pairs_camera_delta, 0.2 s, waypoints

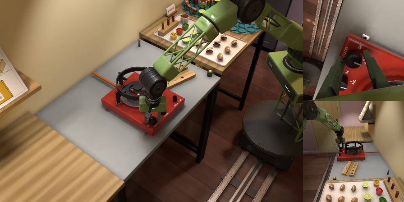R 5 91 1457, 0 69 72, -100 1 -1, 44. Base. Camera 1998, 0 -69 -72

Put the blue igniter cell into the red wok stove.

position x=+0 y=-12 z=-14
